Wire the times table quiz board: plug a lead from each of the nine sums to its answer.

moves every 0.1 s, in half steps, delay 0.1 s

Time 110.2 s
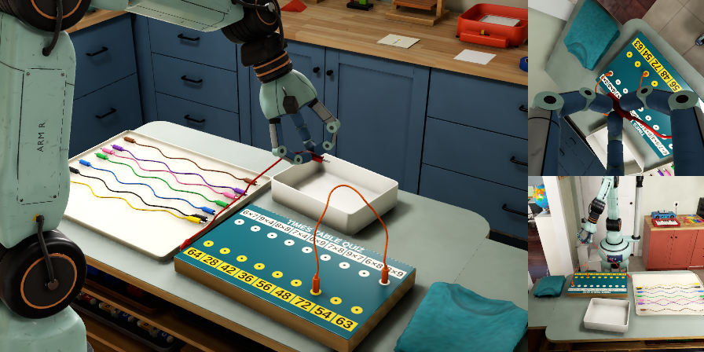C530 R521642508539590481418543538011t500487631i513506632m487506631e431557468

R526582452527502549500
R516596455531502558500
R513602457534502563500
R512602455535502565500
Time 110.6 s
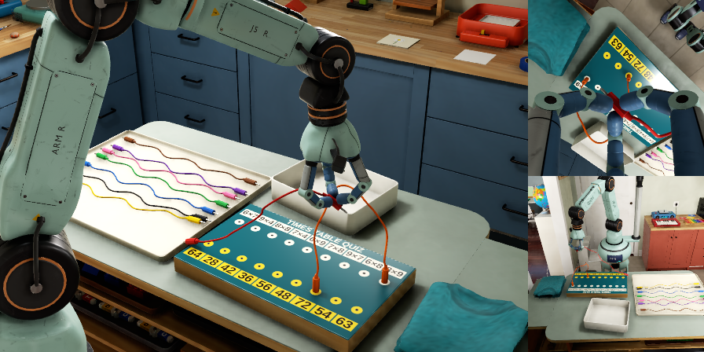C530 R527660497503600499410503544011t500487631i513506632m487506632e448563471

R513602457534502563500
R514600463530502559500
R516598475525502550500
R521588493518502538500
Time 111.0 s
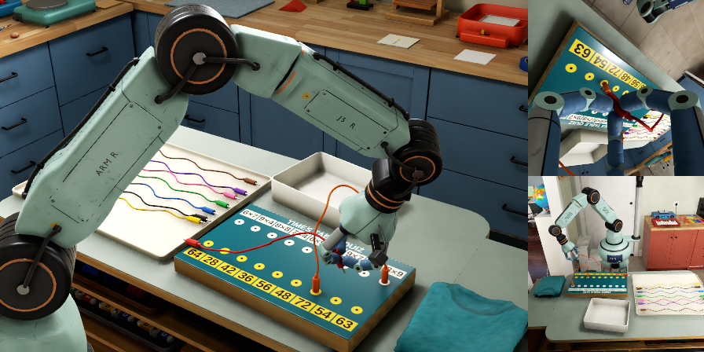C530 R528685488452584526426446539011t500487631i513506632m487506632e487589466

R525572514511502524500
R530558530506500511500
R529542537t500499501
R528524535
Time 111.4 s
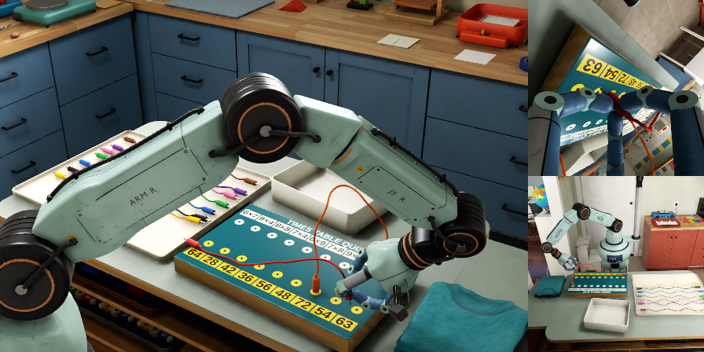C530 R533698491440573532435432534011t500487631i513506632m487506632e497604466

R521514527
R514506517
R507502508
hold
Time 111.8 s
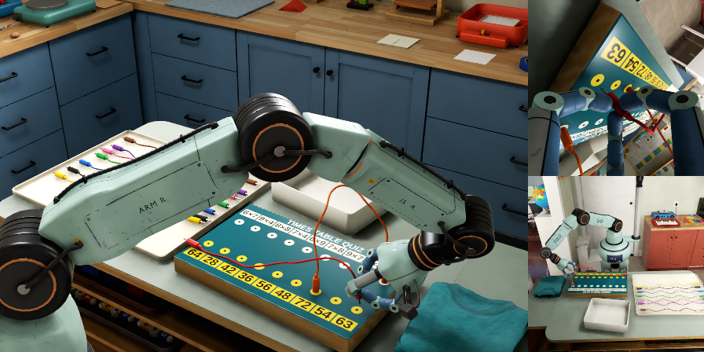C530 R538702497440573532435432534012t500487632i513506632m487506632e500612469

hold
hold
R499500498501502502500
R495500496504502507500m508500496
R494504494505500509500
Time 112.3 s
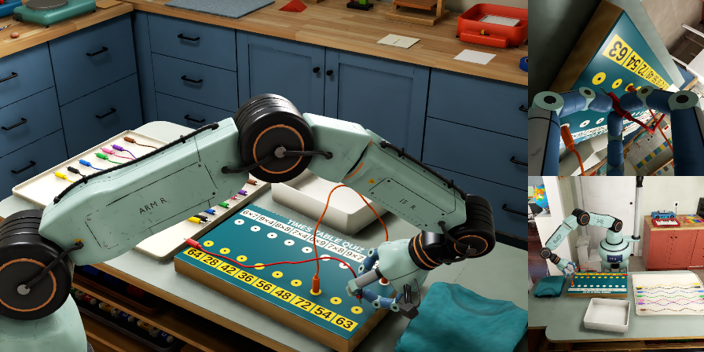C530 R538702497440573532436432535012t500487632i513506632m487506632e500612469

R496508497503500505500
R497510499
R500510500
R500508500
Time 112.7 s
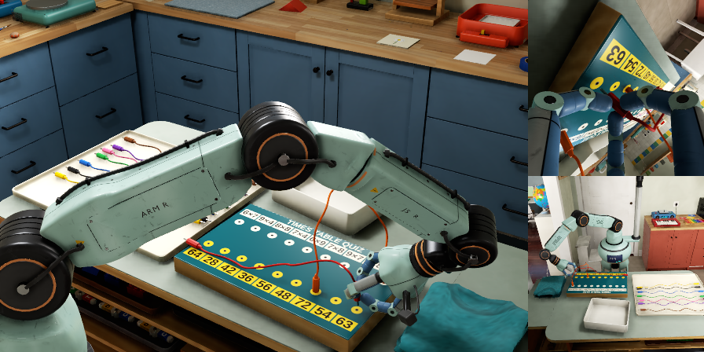C530 R537704496437570534439428533012t500487632i513506632m488507632e501614468

R500506500
R500504500
R499504503
R499504503
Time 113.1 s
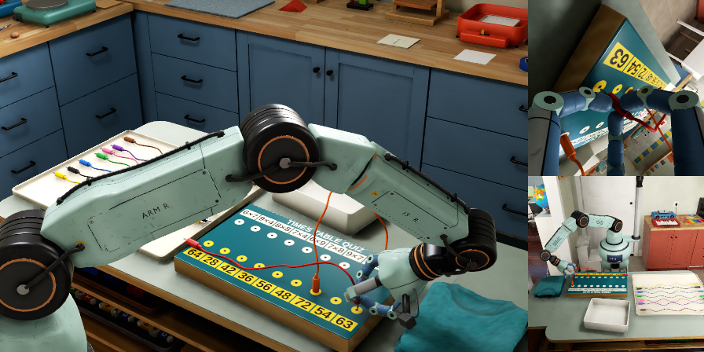C530 R537705496437570534439428533012t500487632i513506632m488507632e502615468

R498506501
R500506500m507499496
R500504500
R500504500
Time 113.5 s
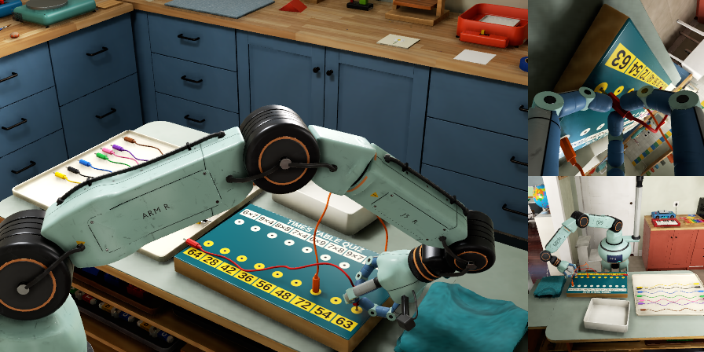C530 R537706496437570534439428533012t500487632i513506632m487507632e502616468

hold
R502504499t500502498i494498497m505498497
hold
hold
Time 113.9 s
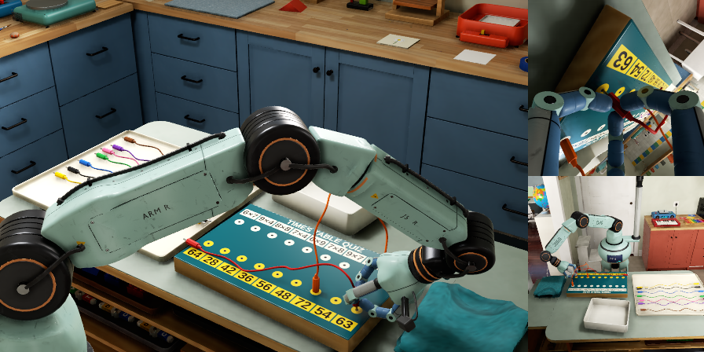C530 R537707496437570534439428533012t500487631i513506632m488507632e502616468

R500500500i495498497
hold
Rm505498497
hold
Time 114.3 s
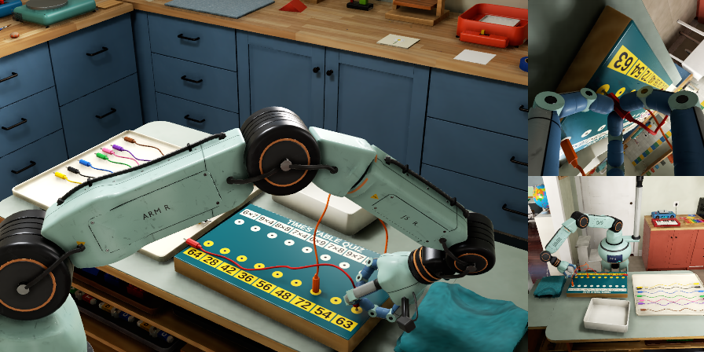C530 R537707496437570534439428533010t500488630i513506632m487506631e502616468

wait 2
R500500500498498492500
R500500500498494483500
R498500501494490472500
R500500500491488462500
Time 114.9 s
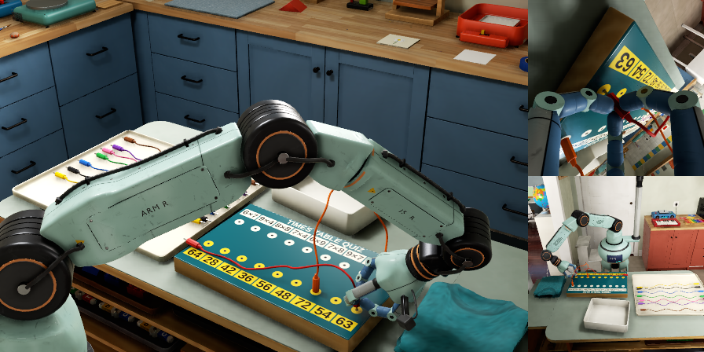C530 R537707496441574532434432533010t500488630i513506632m487506631e501613469

R500500500491488466500
hold
R500502500498498496500
hold
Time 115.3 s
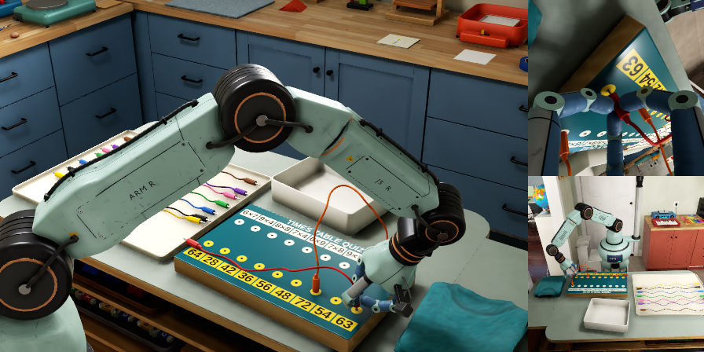C530 R537707496456586524419450530010t500488630i513506631m487506631e494601472

hold
R500500500495494487500
R500500500492488473500
R498500501487486464500
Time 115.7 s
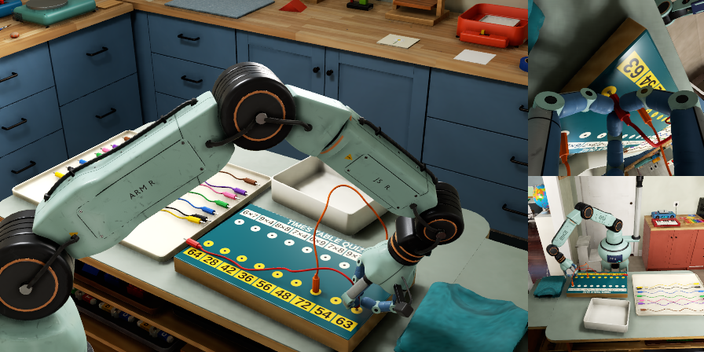C530 R537707496459588522416454529010t500488630i513506631m487506631e493599472

R498502501484484458500
R498502501483482459500
R500502500482482462500
R500504500485486472500
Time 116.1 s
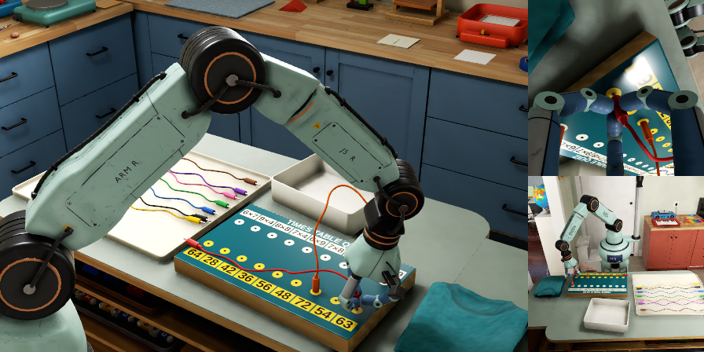C530 R538708496484598509404483521010t500488630i513506631m487505631e483588477

R500504500490490481500
R502502499494494489500
hold
hold
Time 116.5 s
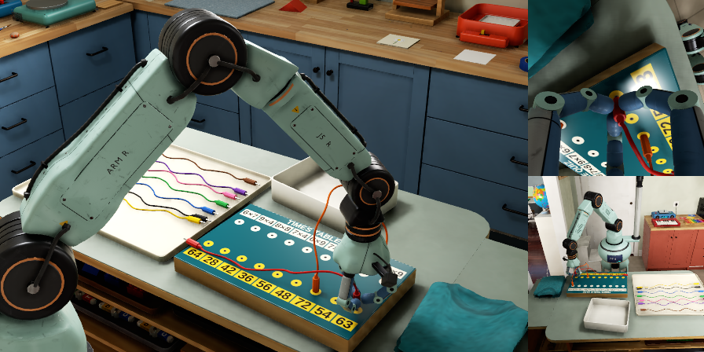C530 R538708496500600500401500513010t500488630i513505631m487506631e477583479

R499502503t500502499i493498496m508497496
R497502504t500507495i485494489m515493489
R498504501t500513490i478490481m522489480
R500504500t500513491i476490479m524489478
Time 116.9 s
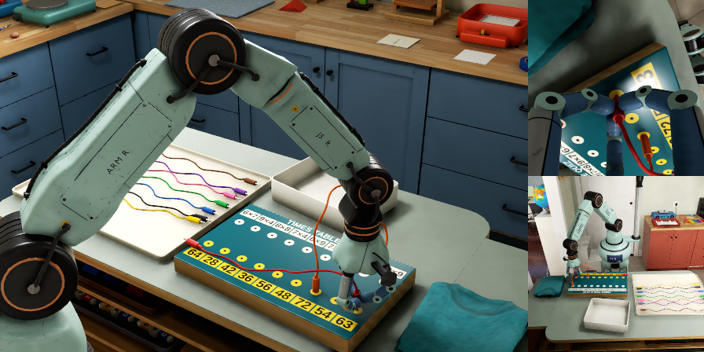C530 R538708496500600500401500514008t500490629i512504630m487505631e477583479

R500508500
R500514500
R500520500t500512491
R500522500
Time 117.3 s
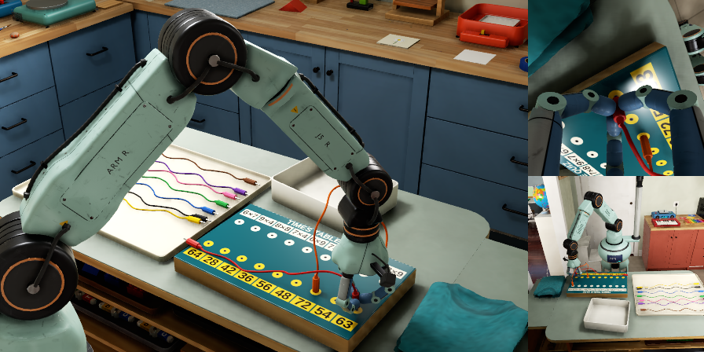C530 R538709496500600500401500514008t500491629i512504630m487505631e477584479

R500524500m524488477
R500524500
Rt500510493i480498485m523485477
Ri480499486
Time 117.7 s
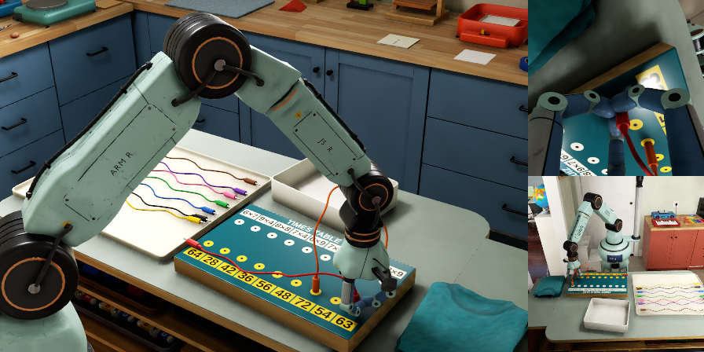C530 R539711497500600500401500514004t500493626i510498627m489507630e479586480

Ri479500486m521485478
hold
Rt500507495i484497489m517489484
R495506498t500502498i494500497m506500496
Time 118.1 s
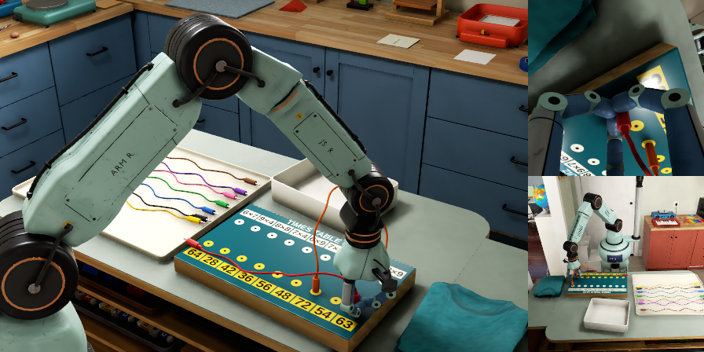C530 R539712497501600500401500513002t500493626i510498627m489502629e479586480

R497498504t500494503i504505503m495506504
Rt500492505i506506504m494506505
Rt500493505m495506504
Rm498505502
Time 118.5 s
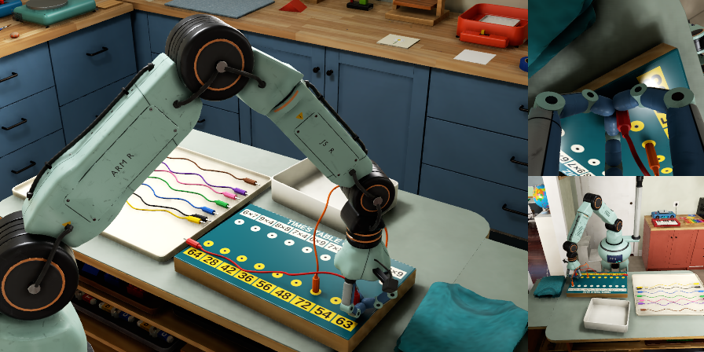C530 R539712497500600500401500514009t500489629i513500629m487503630e479586480

R498494501t500499501i500503502m501503501
R496466500i498504501
R493442499i498502500
R493458499i498501500
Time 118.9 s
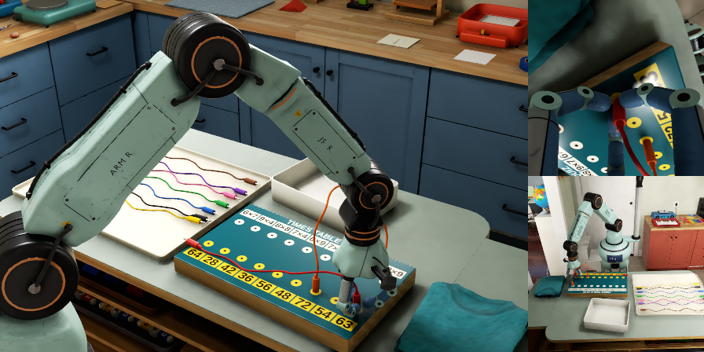C530 R538709497500600500401500514015t500485632i515505632m486508632e477584480

R497484499i499501500
hold
Rt500504501i495499501m504497500
hold
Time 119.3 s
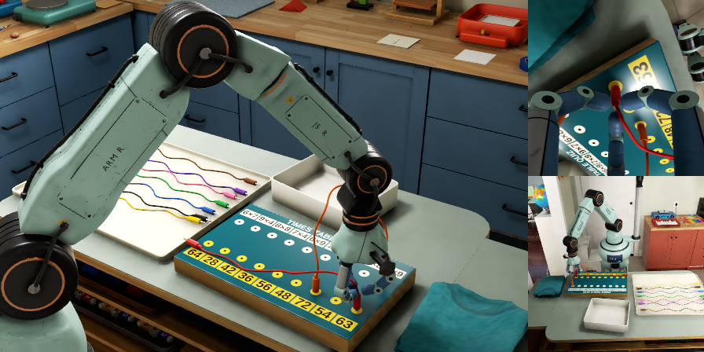C530 R538703497500600500401500514014t500485632i513507632m487508633e475581479

Rt500504500m504497500
Rt500505500i495497500m505498500
Rt500505500i495497499m505498500
Rt500499500i495497499m502499500
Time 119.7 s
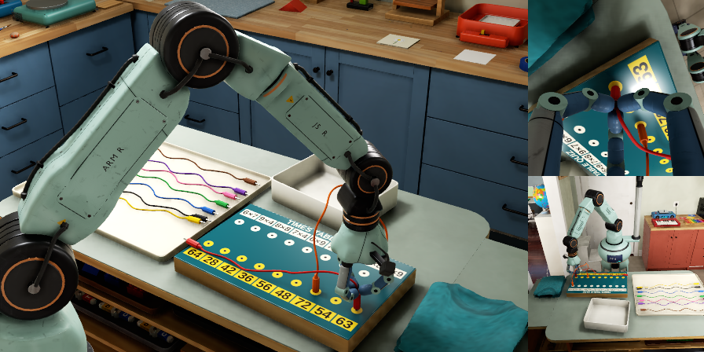C530 R537703497500600500401500514004t500490632i509505633m491505633e475581479

Rt500501499i498499498
Rt500509494i488493490m512493491
Rt500517488i480489480m521489480
Rt500521482i474485471m526485471
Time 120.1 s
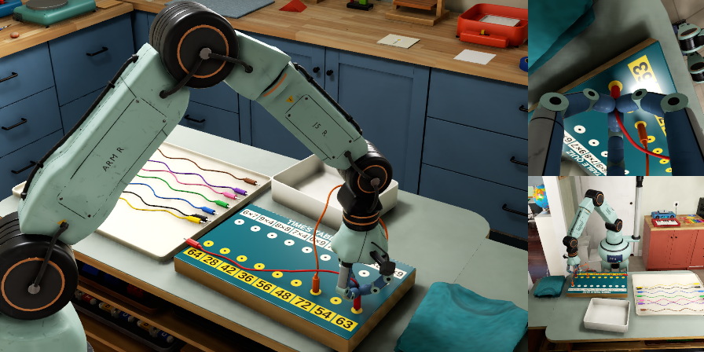C530 R537703497500600500401500514002t500491633i507504633m492504633e475581479

hold
Rt500519484i476486474m524486474
Ri475485473m525485473
R500502500t500517486i478487478m522487478
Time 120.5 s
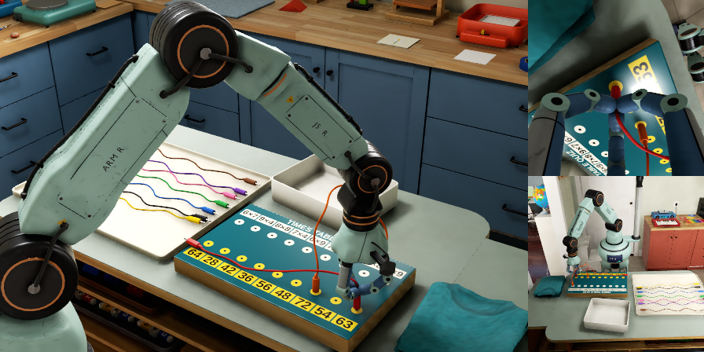C530 R538703497500600500401500514001t500492633i507504633m492505633e475581479

R500504500
R500508500t500519484i476486474m524486474
R500512500t500520482i474485471m526485471
R500516500
R500520500
R499524498
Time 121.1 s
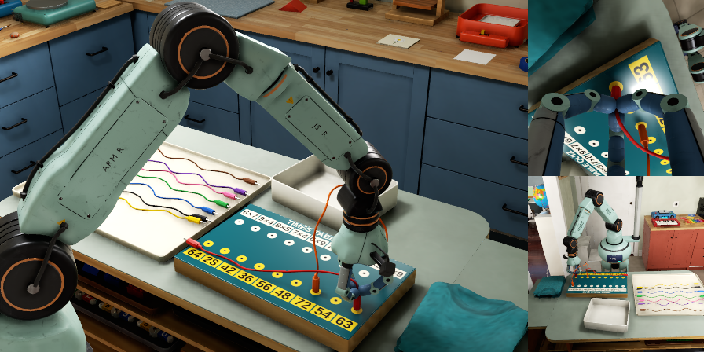C530 R538703497500600500401500514001t500492632i507505633m492505633e475581479

R500526500
R498526501
R498530501
hold
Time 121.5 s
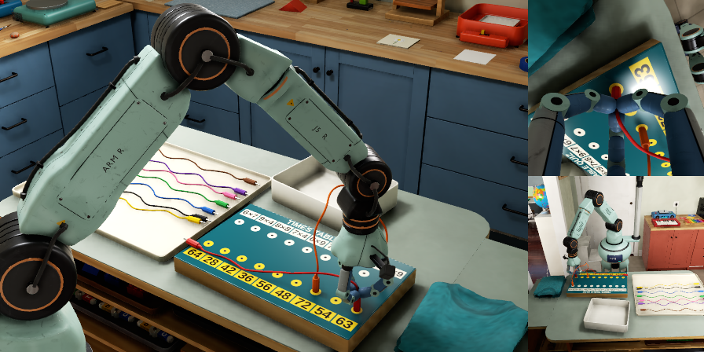C530 R538705497501600500401501514002t500492632i507505633m492505633e476582479

hold
R497516499t500518486i476486476m523486476
R497504499t500508493i487492488m513492488
R499502498t500496499i502501497m499500497
Rt500492500i508504499m493504499
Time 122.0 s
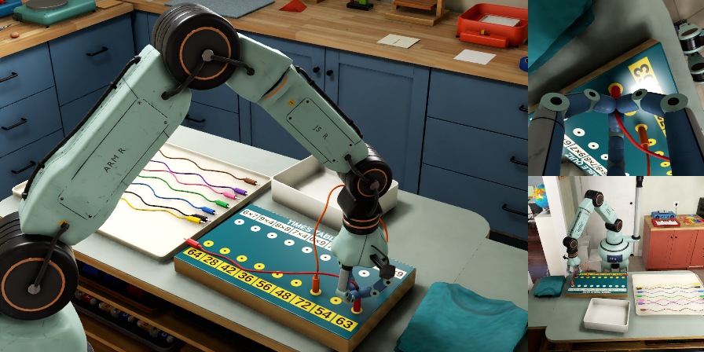C530 R538704497500600500401500514001t500491632i507504633m492504633e475582479

R500500500t500491501i509505500m492505500
Rt500494501i507505501
Rt500498500i503502501m497502501
Ri500500501m500500501
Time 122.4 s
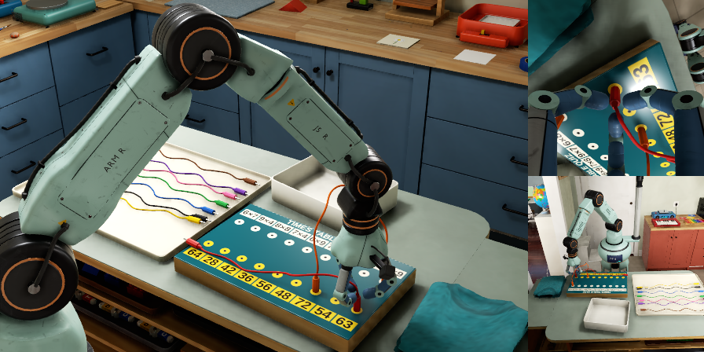C530 R537705496500600500401500514019t500482632i515509632m485509632e475582479

Rt500501500
R500502500
R500508500
R500516500
R500522500
R500520500
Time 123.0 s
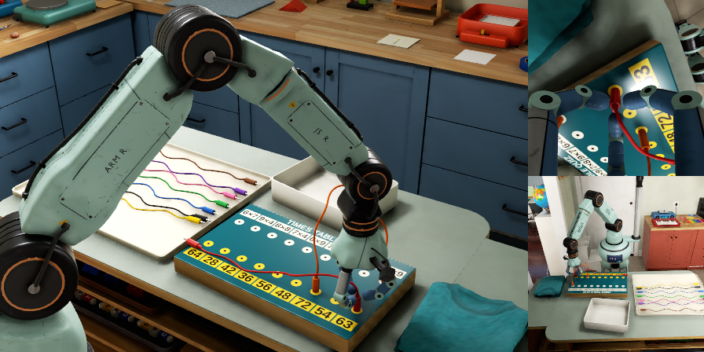C530 R537706496500600500401500514018t500483632i515508633m485509633e476582479

R500510500
hold
hold
Rt500505500i495497500m505497500
hold
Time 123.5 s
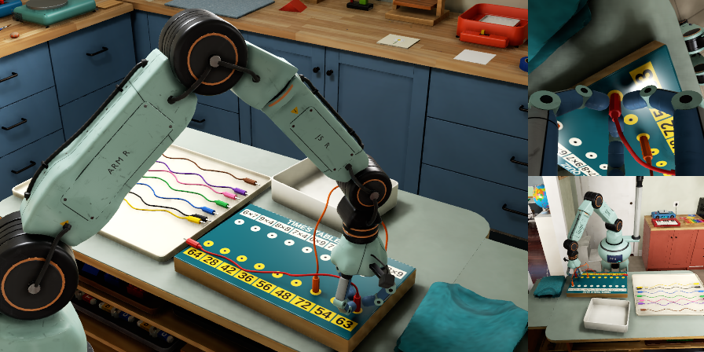C530 R537709496500600500401500514018t500483632i515508633m485509633e477584480

hold
Rt500499500i495497499m501500499
Rt500503498i494497496m506496496
Rt500512492i485491487m516491487
R500502500t500515489i482490482m520488482
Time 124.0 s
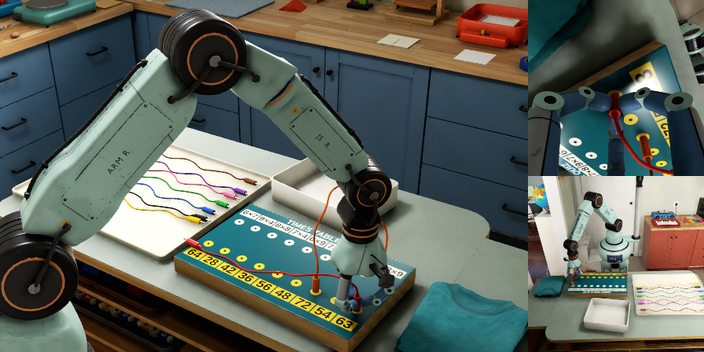C530 R537709496500600500401500514009t500487632i510505633m489506633e477584480

Ri482490484m519489483
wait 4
R500498500
R500496500
Rt500514489i481489483m519488482
Rt500516488i479488480m521487479
Rt500518486i477487477m523486476
Rt500519484i477487475m524485474
hold
hold
R500498500t500510493i486492489m514491489
R500500500t500500501i499500500m501500500
R500502500t500498500i502501500m498501500
Rt500496500i504502500m496502500
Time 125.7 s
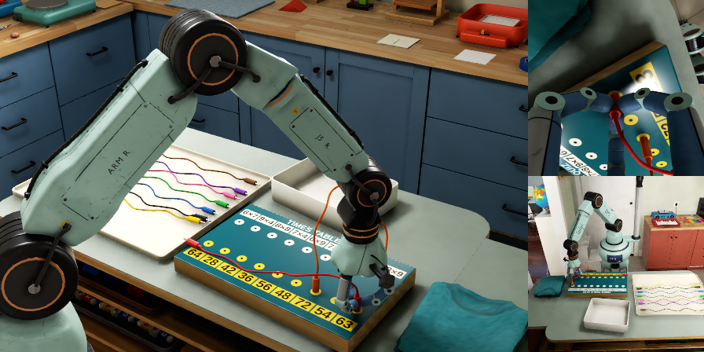C530 R537709496500600500401500514008t500488632i510505633m490506633e477584480

Rt500489500i510506499m491505499
Rt500487500i512507499m488506499
Rt500492500i508505500m492504500
Rt500498500
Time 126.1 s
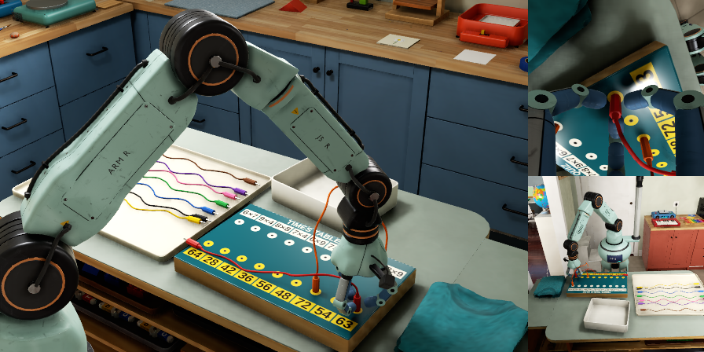C530 R538709496500600500401500514027t500477633i518510632m482511632e478584480

hold
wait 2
R498498501
R498486501
R500472500
